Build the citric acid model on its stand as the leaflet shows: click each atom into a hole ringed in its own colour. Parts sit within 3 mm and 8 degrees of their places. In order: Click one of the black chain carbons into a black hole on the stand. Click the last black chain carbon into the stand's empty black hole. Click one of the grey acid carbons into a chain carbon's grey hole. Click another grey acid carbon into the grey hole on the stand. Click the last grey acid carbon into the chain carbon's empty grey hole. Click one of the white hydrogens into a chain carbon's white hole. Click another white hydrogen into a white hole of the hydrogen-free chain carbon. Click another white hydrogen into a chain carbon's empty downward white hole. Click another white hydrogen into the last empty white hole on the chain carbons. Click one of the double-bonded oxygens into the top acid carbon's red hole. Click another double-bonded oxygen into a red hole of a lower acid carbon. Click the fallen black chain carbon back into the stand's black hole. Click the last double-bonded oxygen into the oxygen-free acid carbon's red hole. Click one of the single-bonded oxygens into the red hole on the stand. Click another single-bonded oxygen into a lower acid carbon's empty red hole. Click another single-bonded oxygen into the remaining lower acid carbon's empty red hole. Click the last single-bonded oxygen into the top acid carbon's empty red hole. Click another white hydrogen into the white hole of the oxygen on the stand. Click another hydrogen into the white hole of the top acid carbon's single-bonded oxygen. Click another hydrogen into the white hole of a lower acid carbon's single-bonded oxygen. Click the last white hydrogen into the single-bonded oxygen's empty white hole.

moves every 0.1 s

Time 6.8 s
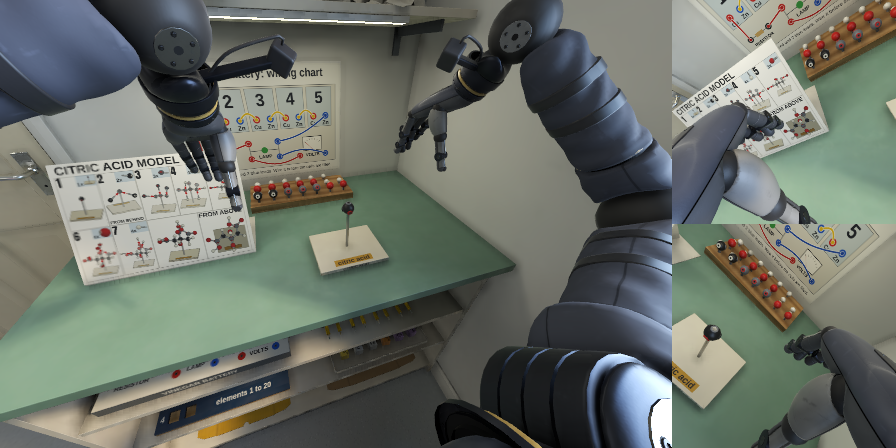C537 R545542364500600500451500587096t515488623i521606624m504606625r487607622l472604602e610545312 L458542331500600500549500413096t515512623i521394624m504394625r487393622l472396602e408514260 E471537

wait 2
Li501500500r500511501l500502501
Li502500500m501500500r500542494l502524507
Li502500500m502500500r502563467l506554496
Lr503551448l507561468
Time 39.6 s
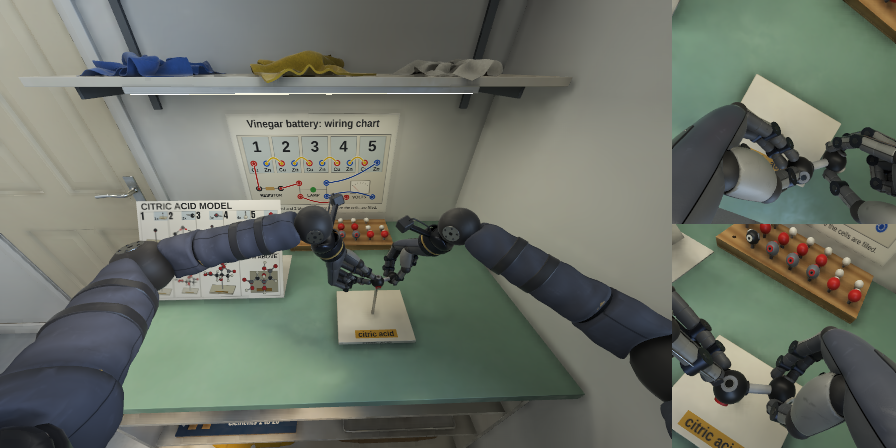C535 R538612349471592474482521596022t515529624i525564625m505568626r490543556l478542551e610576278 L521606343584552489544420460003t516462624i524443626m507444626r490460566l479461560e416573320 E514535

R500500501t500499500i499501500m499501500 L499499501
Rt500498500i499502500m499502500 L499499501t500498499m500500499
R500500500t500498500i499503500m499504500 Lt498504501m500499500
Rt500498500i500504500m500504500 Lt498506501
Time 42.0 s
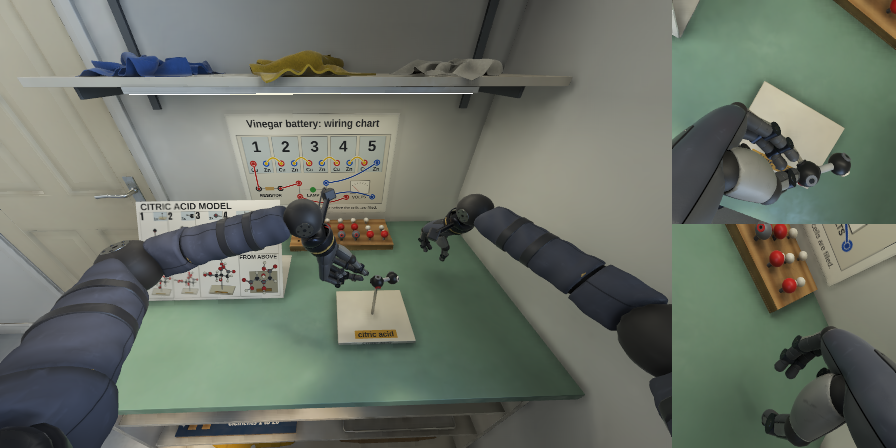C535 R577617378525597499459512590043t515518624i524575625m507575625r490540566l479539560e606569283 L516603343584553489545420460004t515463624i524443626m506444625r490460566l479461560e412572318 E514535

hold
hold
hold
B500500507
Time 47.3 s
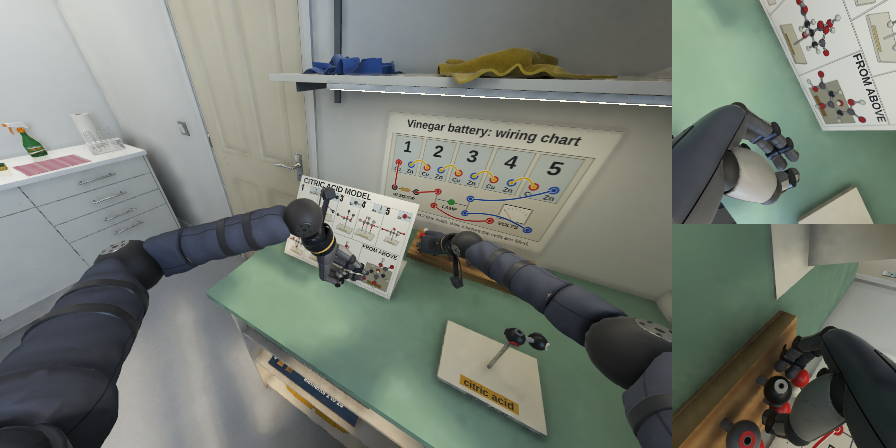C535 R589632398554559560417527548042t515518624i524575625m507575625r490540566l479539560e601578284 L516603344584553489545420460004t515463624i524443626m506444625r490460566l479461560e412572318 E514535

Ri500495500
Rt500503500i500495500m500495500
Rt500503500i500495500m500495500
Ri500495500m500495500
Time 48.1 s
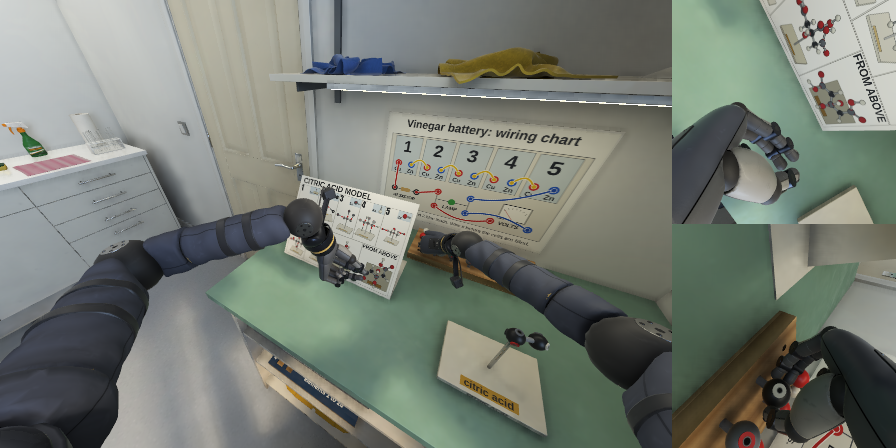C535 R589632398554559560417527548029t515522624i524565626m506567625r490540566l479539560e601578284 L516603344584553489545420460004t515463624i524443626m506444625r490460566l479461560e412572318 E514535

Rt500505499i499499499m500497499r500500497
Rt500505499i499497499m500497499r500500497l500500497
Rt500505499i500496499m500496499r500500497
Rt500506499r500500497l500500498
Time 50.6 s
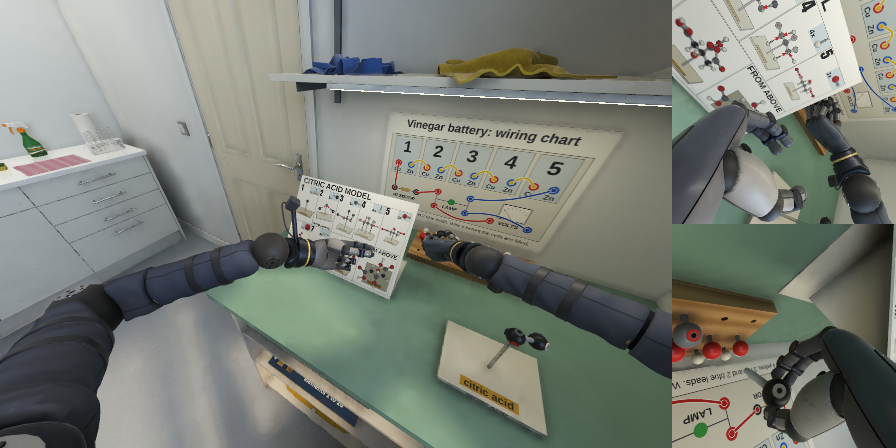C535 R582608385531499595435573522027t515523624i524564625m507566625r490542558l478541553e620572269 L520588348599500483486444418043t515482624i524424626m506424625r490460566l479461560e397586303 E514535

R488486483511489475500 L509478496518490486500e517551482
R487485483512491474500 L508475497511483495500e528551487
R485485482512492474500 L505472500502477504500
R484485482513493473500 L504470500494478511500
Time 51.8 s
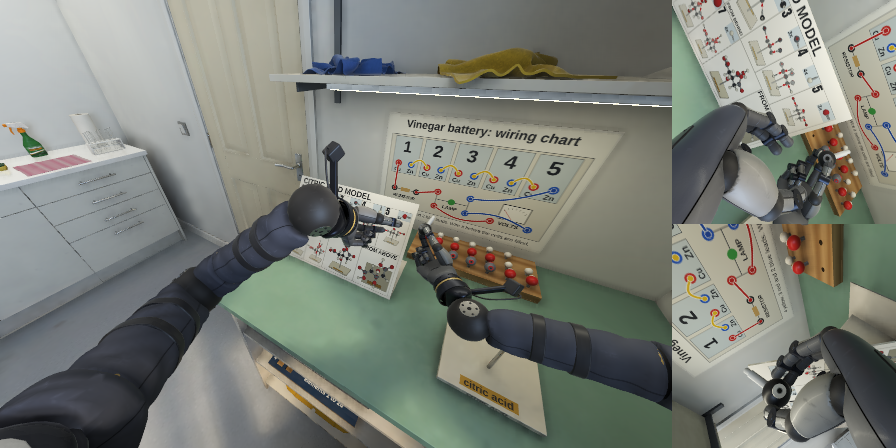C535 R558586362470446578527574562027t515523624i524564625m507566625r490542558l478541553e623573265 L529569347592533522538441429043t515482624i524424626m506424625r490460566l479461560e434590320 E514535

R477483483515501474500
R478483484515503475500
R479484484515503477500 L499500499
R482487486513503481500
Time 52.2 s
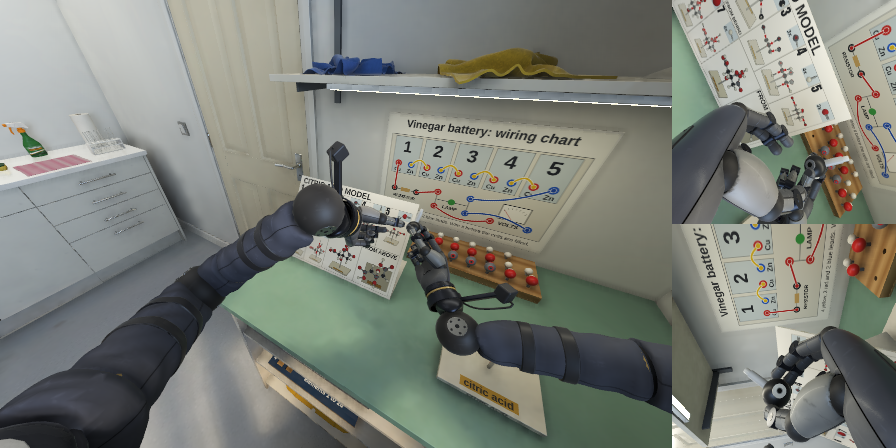C535 R547578354448445566554539575027t515523624i524564625m507566625r490542558l478541553e621573268 L530570348592533522539441429043t515482624i524424626m506424625r490460566l479461560e435589320 E514535

R485489489511503485500e494496509
R488491492508503488500
R491493494506502491500
R495496496504501496500
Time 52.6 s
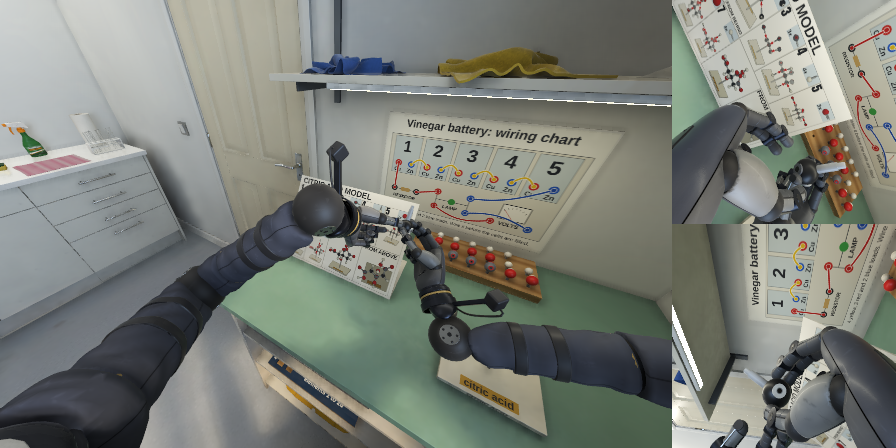C535 R541574350441448561562518576027t515523624i524564625m507566625r490542558l478541553e618571271 L530570348592533522539441429043t515482624i524424626m506424625r490460566l479461560e435589320 E514535

hold
hold
R500500500500500500500
L501500500
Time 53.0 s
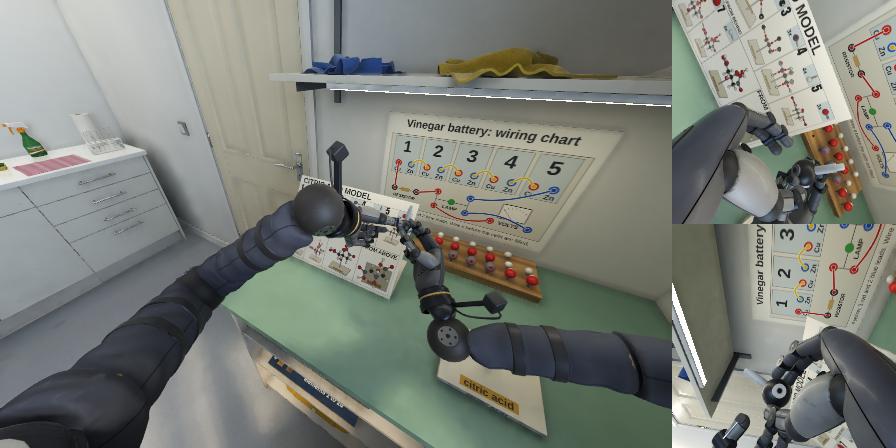C535 R541574349440447560563516576027t515523624i524564625m507566625r490542558l478541553e618572271 L530570348592533522539441429043t515482624i524424626m506424625r490460566l479461560e435589320 E514535

L505502502499501499500
L511503503499502499500
L513504503499502500500
Rt501507499i499498500m500496499l501500499 L512504502e506497502
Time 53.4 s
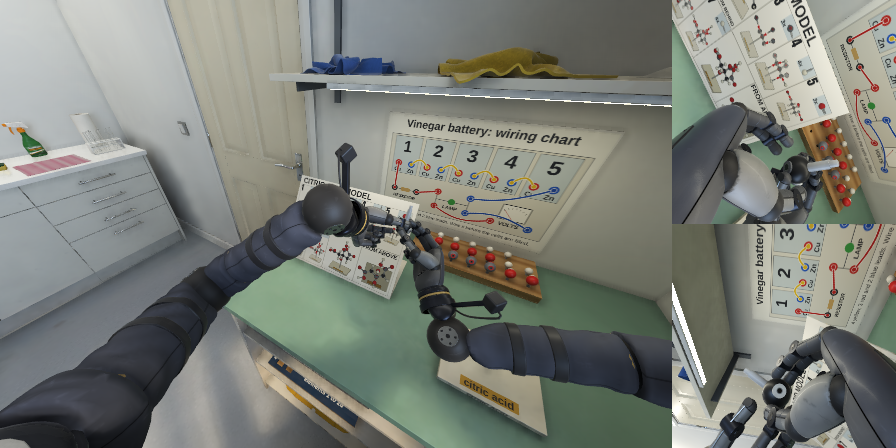C535 R541574349440447560563516576027t515523624i524564625m507566625r490542558l478541553e618572271 L534571348592533520537440429043t515482624i524424626m506424625r490460566l479461560e437590320 E514535

L511503502e506497502
L509503502
L506502501
hold
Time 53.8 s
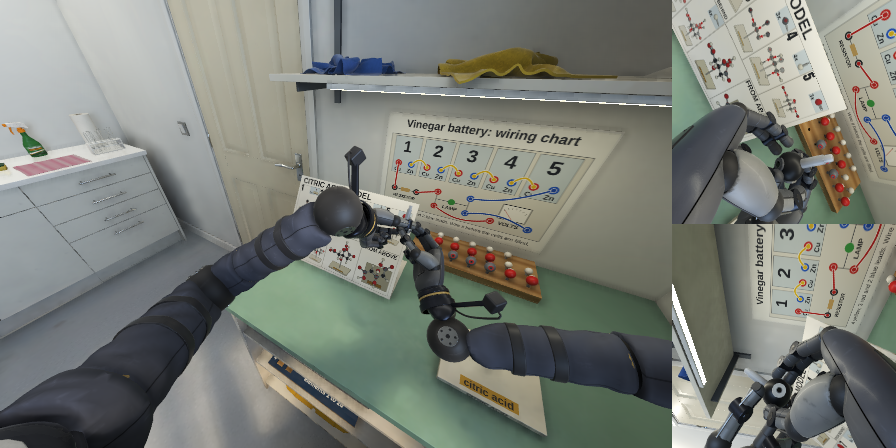C535 R541574349440447560563516576027t515524624i524565626m507566626r490542558l479541553e618572271 L538572349592533520537440429043t515482624i524424626m506424625r490460566l479461560e440590320 E514535

hold
Lt500496500i500504500m500504500
Ri500497499m499495498 Lt500495500i500506500m500505500
Lt500495500i500506500m500505500
Rt500507499r500501499 Lt500496500i500506500m500505500
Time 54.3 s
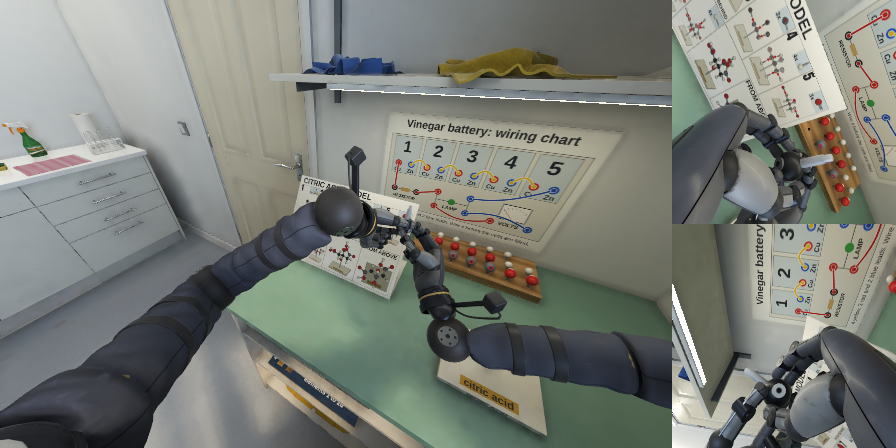C535 R541574349440447560563516576027t515523624i524564625m506565625r490542558l479541553e618572271 L538572349592533520537440429032t515477624i524430626m506429625r490460566l479461560e440590320 E514535

Lt500496500i500506500m500505500
Rt500506499m500497499 Li500506500m500505500
Lt500496500i500501500m500505500
Rt500507499r500500501 Lt500501500m501506500
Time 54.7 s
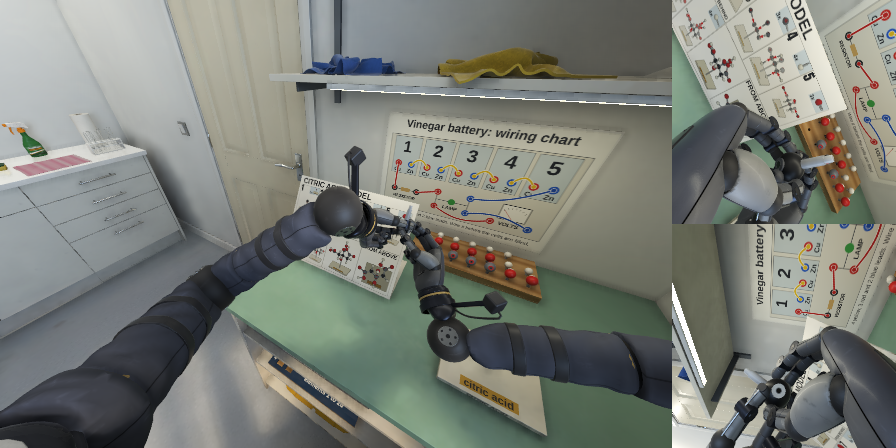C535 R541574349440447560563516576027t515523624i524564625m506565625r490542557l479541552e618572271 L538572349592533520537440429027t515475624i524433626m506434626r490460566l479461560e440590320 E514535

Lt500499500i499504499m500501499
Lt500494498i499507498m500503498r500500499l500500499
Lt500492498r500500497l500500497
hold
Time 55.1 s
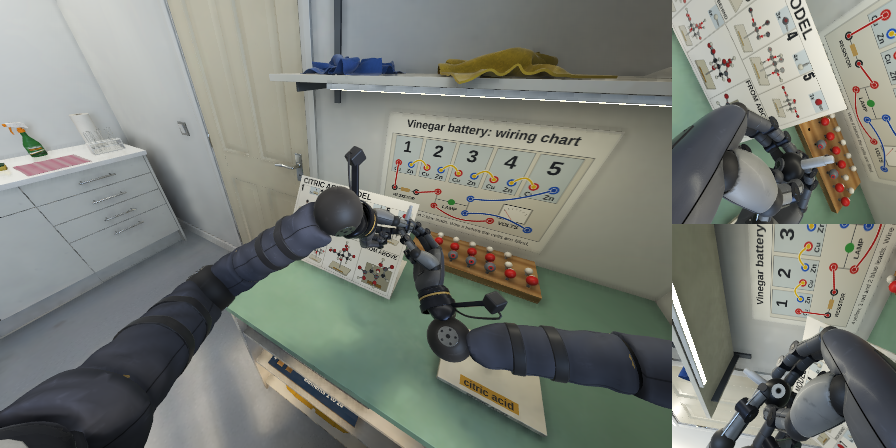C535 R541574349440447560563516576027t515523625i524564625m506565625r490542558l479541552e618572271 L538572349592533520537440429025t515475624i524434626m506435625r490460565l479461558e440590320 E514535

Lt501494499r500500497l501500497
Lr500500497
Ll500500498
Rt499505499i500498500 Lt501493499r500500497l500500498
Rt500502500i500499500m500499500 Ll500499498
Rt500499500i500501500m500501500 Lm500503499r500499498
Rt500498500i500502500m500502500 Ll500499499
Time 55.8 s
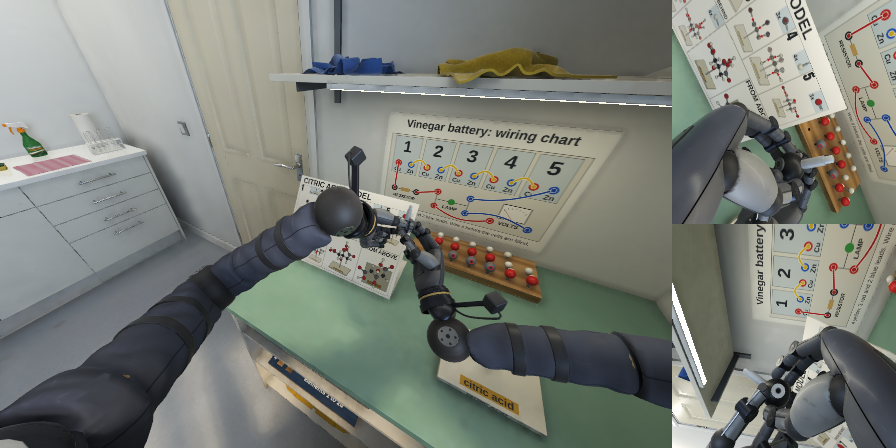C535 R541574349440447560563516576028t515523625i524565626m506565625r490542558l479541552e618572271 L538572349592533520537440429025t515475624i524434626m506435625r490460560l479460554e440590320 E514535

Rt500497500i500504500m500504500 Lr500499499l500499499
Rt500496500i500504500m500505500 Lt501492499r500499498
Rt500495500i500508500m500507500r500499503l500499502
Rt500498500r500499505l501498503 Lt501492498r500499499l500500499
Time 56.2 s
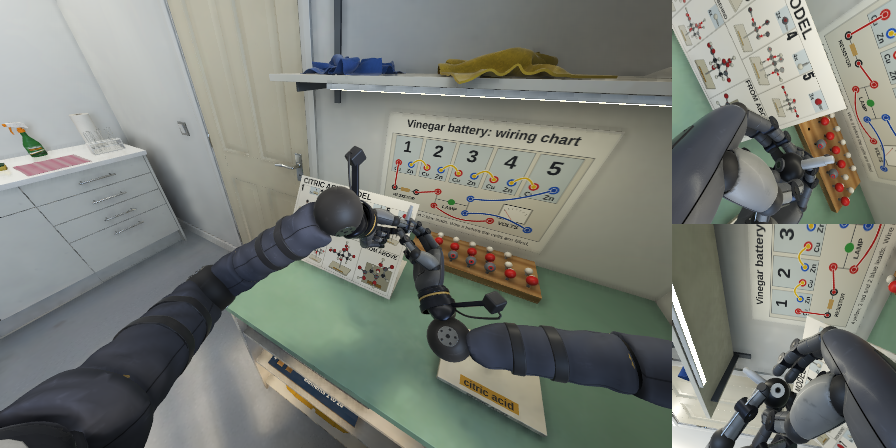C535 R541574349440447560563516576036t515519625i524569626m506570625r490542558l479541553e618572271 L538572349592533520537440429025t515475624i524434625m506435625r490459558l478459553e440590320 E514535

Rt499500500r500500504l500499505
Rt500501500r500500503 Lt501491498m500504499r499499499
Rt500501500m500501500r500500502l500500503
Ri499500500r500500502 Li499506499
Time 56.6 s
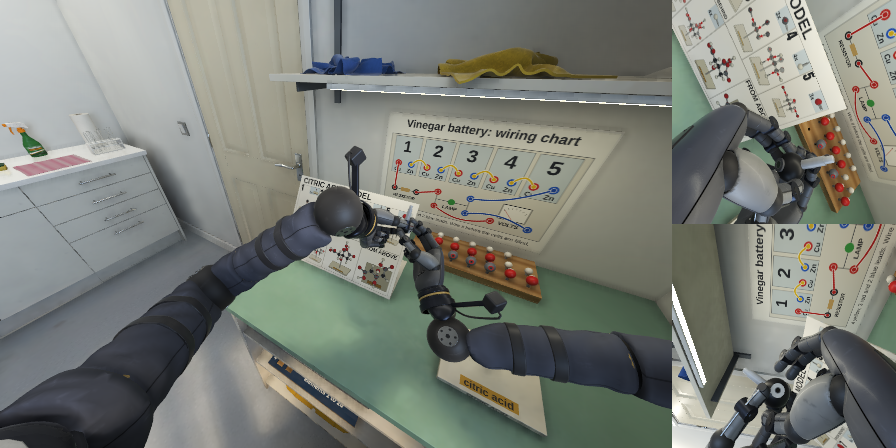C535 R541574349440447560563516576042t515518625i524575626m506574625r490541564l478539558e618572271 L538572349592533520537440429025t515475624i524434625m506435625r490458557l478459552e440590320 E514535

R501500499r500500502l500500502 Lr500499499
R505504495r500499501
R509508490r500499501
R512510488
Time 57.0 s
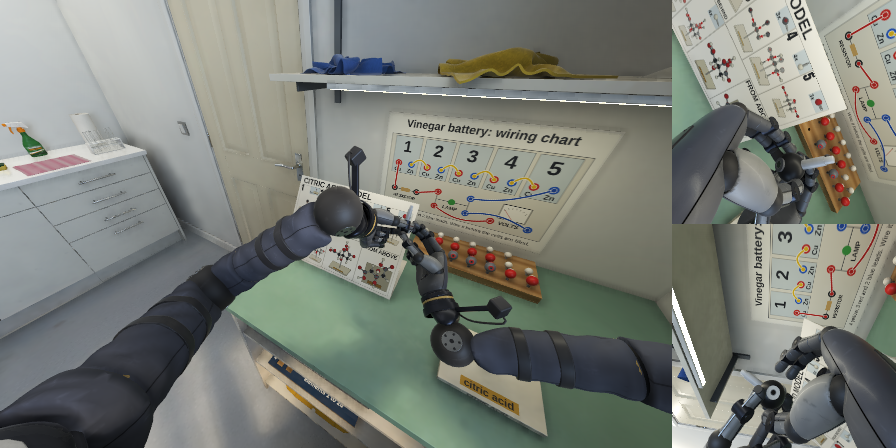C535 R542575348440447561563516576042t515518625i523575626m506575625r490541566l478539560e620572269 L538572349592533520537440429025t515475624i524434626m506435625r490457556l478459552e440590320 E514535

R512510488
R507507492
hold
hold
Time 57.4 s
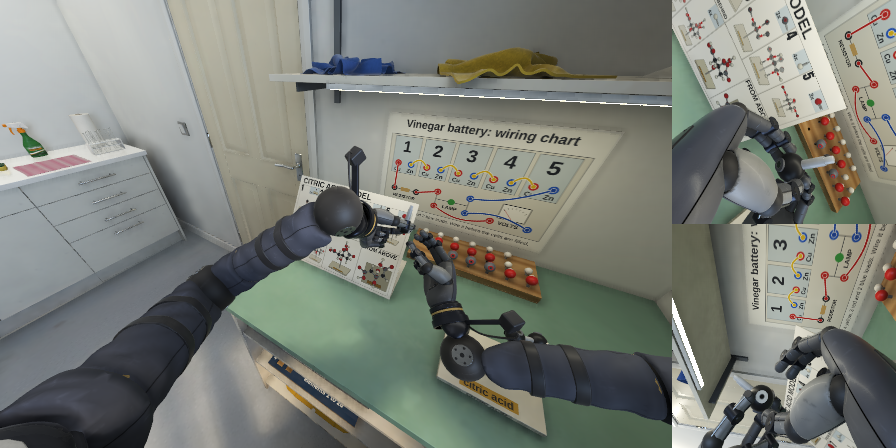C535 R546579344440447561563516576042t515518625i523575626m506575625r490540566l478539560e622573266 L538572349592533520537440429025t515475624i524435626m506435625r490457556l478459552e440590321 E514535

hold
R502502499496499503500t500504500i500496500m500497500
R505504498492497508500t500506500i500494500m500495500
R508507498489496513500t500506500i500494500
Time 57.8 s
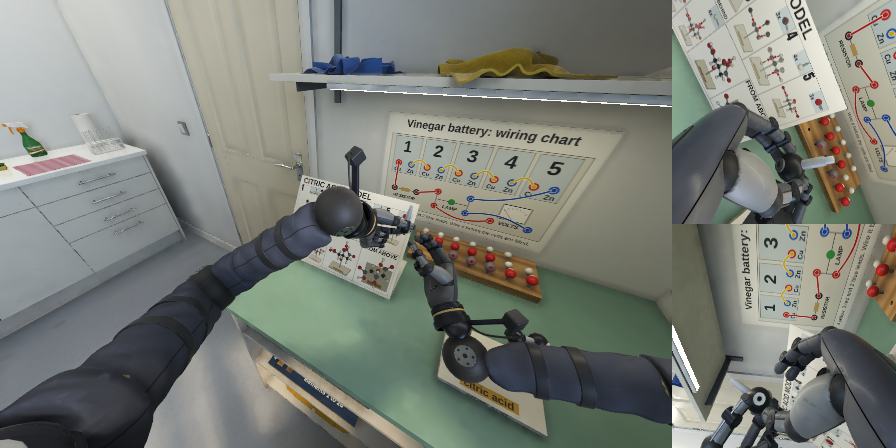C535 R547579344441448562561521576038t515520625i523573626m506573625r490540566l478539560e623573264 L538572349592533520537440429025t515475624i524435626m506435625r490457556l478459552e440590320 E514535

R510509500486495516500t500505500i500494500m500495500
R510511502484495520500t500505500m500495500e508496489
R511512503484497523500t500503499i500498499m500498499e507496491
R511513504484499524500t500508498i500496499m500497499r500500498l501500498
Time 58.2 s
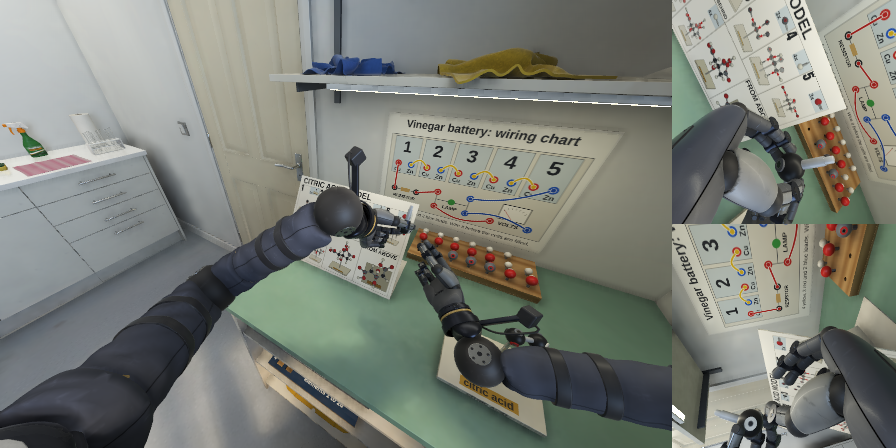C535 R552584345453447571544556571024t515527625i523565625m506567625r490540566l478539560e626572260 L538572349592533520537440429025t515475624i524435626m506435625r490457556l478459552e440590320 E514535

R511513504484500525500t500501500i501500500m500499500r500500501l501500500
R511513504485501526500r500500501
R511512504486503525500r500500501
R510511504486505525500i500501500
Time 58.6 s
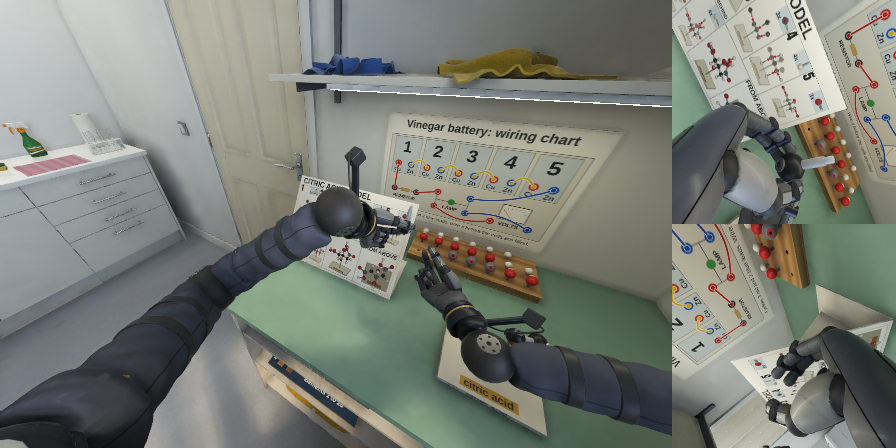C535 R558590347475451583518582554022t515529624i524565625m506566625r490540566l479539560e628573257 L538572349592533520537440429025t515475624i524435626m506435625r490457556l478459552e440590320 E514535

R509511503486506525500
R509510502486508525500
R510509501486509524500
R509509501487510524500e500496502
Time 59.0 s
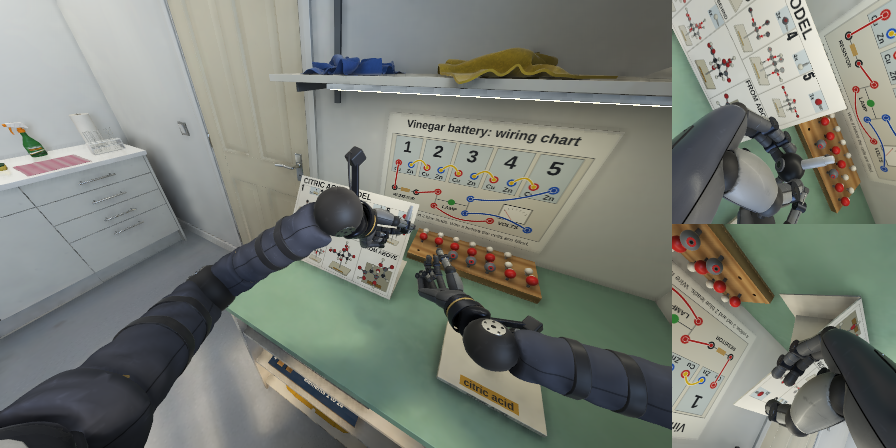C535 R563595348501465594489593535022t515529624i524566625m506566625r490540566l479539560e628574256 L538572349592533520537440429025t515475624i524435626m506435625r490457556l478459552e440590320 E514535

R509509500487511524500
R509509500487512523500
R509509499487513523500
R508509498488514523500 Lt502491498l500499499
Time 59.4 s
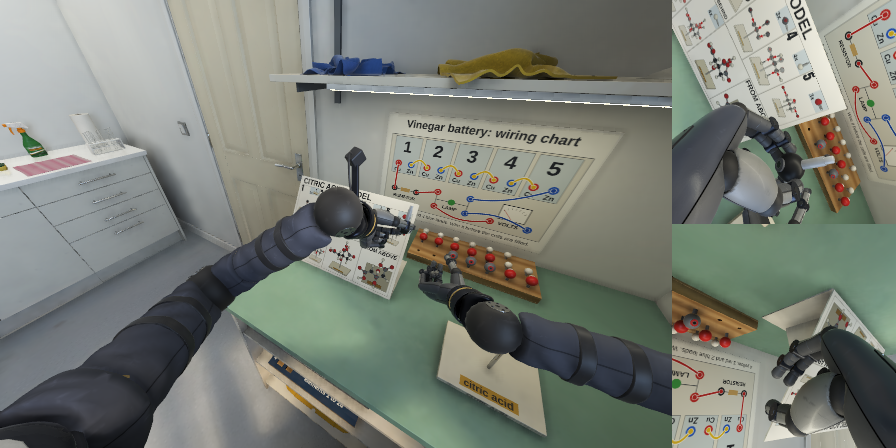C535 R568600348527489596461590521022t515529624i524566625m506566625r490540566l479539560e628573257 L538573349592533520537440429025t515475624i524435626m506435625r490457556l478459552e440590320 E514535

R508508497488515522500
R508508497489515520500
R508507498490514518500
R507506498492512515500
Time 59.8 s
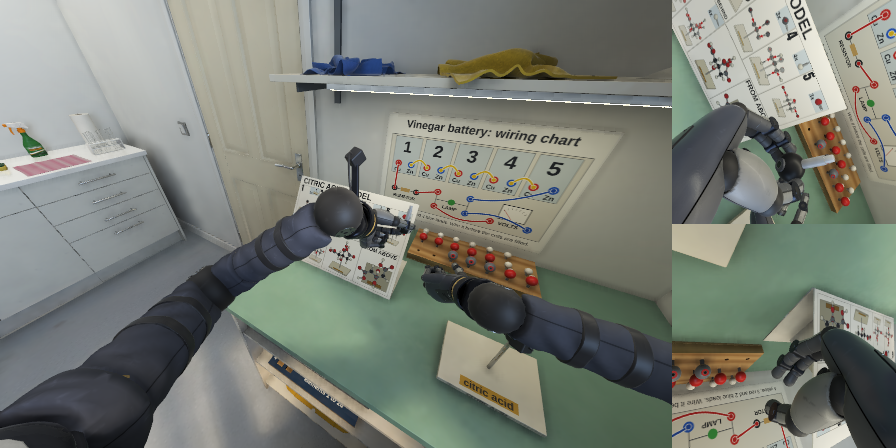C535 R572605347547516587439577518022t515529624i524566625m506566625r490540566l479539560e627574258 L538573349592533520537440429025t516475624i524434626m506435625r490457556l478458551e440590320 E514535

R506505498493511512500
R505504499494508509500
R503503499496506506500
hold
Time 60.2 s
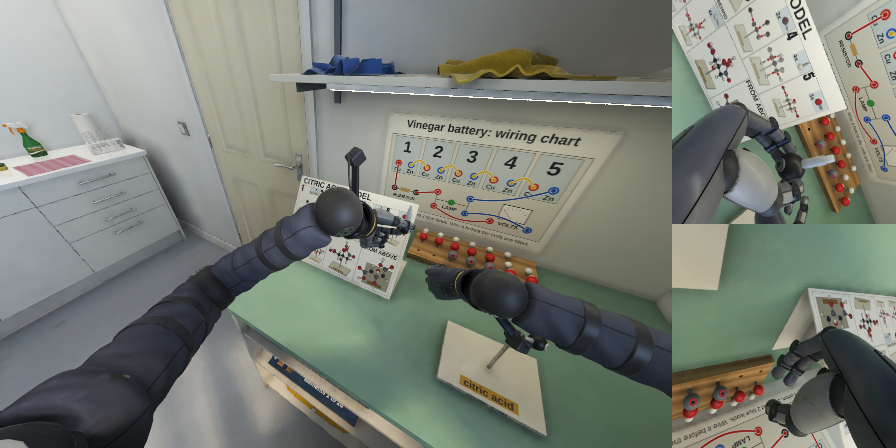C535 R574607346553530579432570520022t515529624i524566625m506566625r490540566l479539560e627574258 L538573349592533520537440429025t516475624i524434626m506435625r490457556l478458551e440590320 E514535

R500500500500501501500
hold
R500500500
E498500
E482502
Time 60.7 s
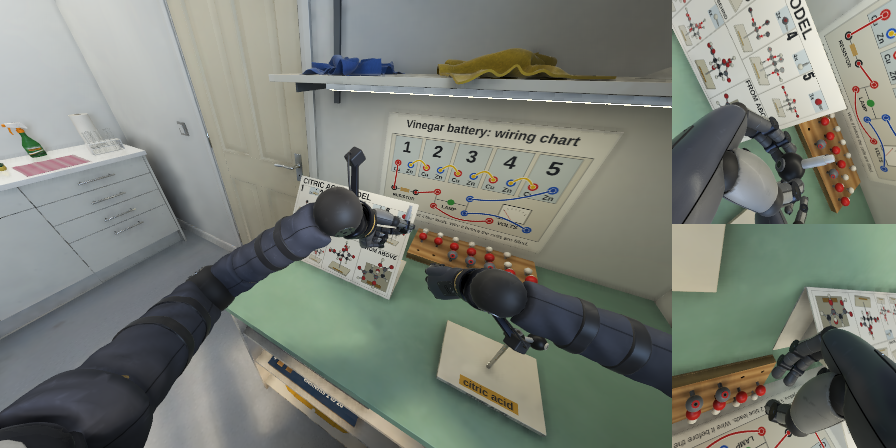C535 R574607346554531578431569521022t515529624i524566625m506566625r490540566l479539560e627574259 L538573349592533520537440429025t516475624i524434626m506435625r490457556l478458551e440590320 E514535

E452504
E418508
E391511
E378512
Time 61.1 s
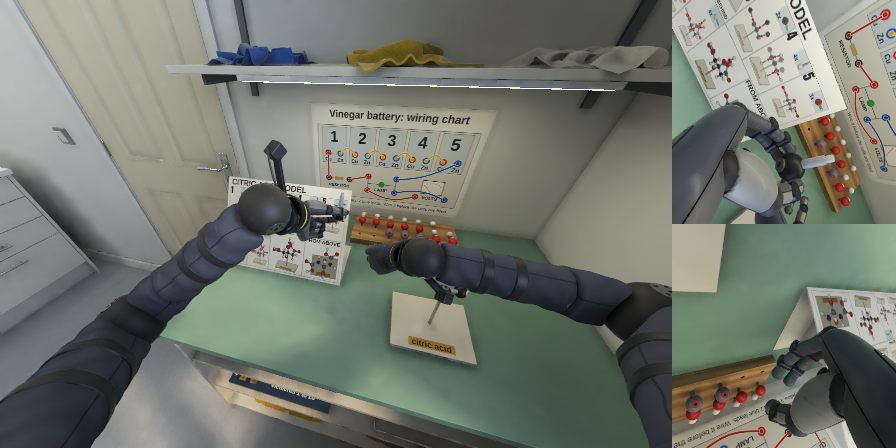C537 R529607364524531592428569496022t515529624i524566625m506566625r490540566l479539560e608573300 L493572355580533550559440446025t516475624i524434626m506435625r490457556l478458551e411589294 E494537

E382511
E404509
E439506
hold
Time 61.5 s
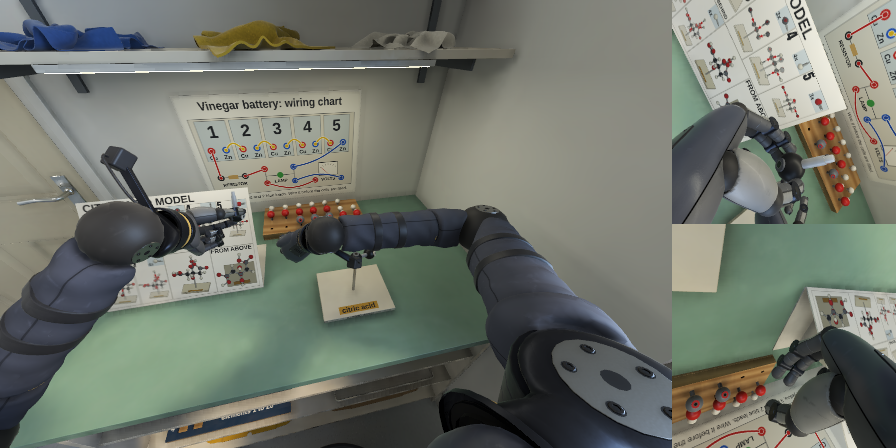C539 R474606365487531594435569469022t515529624i524566625m506566625r490540566l479539560e572572336 L445571342555533577575440473025t516475624i524434626m506435625r490457556l478458551e392588254 E472539

hold
hold
hold
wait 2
R499498503497505500500 Lt500491498i500505499
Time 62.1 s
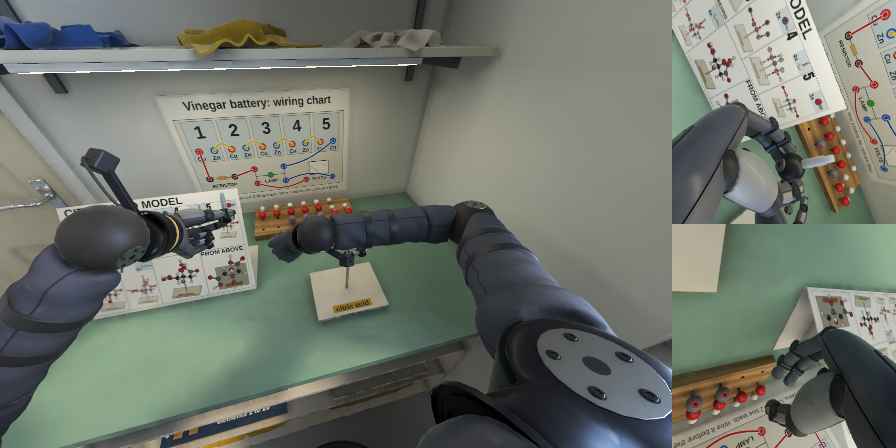C540 R471606364485531594436569467022t515529624i524566625m506566625r490540566l479539560e569572337 L442571341553533578576440474025t516475624i524434626m506435625r490457556l478458551e392588252 E470539

R497497506495511501500
R496495507492517502500 L499500500
R496495508489522503500
R497496508487525504500
